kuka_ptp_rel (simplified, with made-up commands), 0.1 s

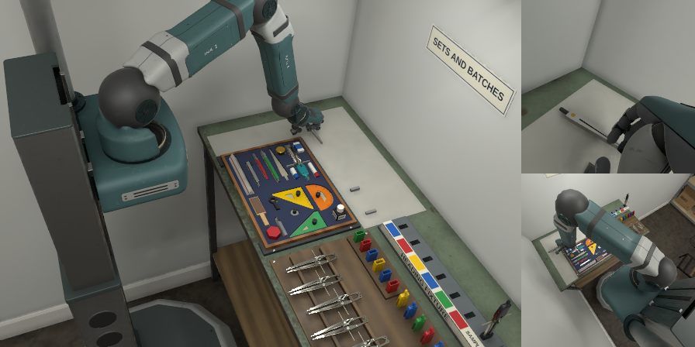R joints -23 69 96 -26 27, 595 262 854, 0 30 -95, 100 3 1, 12, tips 17 28 107, 17 66 108, 7 44 74. Torso joints 808. Base. Camera -33 -840 1893, 29 66 -70, 93 -38 3

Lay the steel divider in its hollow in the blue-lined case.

PTP_REL {A1 -0.59, A2 1.19, A3 -3.26, A4 1.75, A5 1.49}
GRIP(12.0)
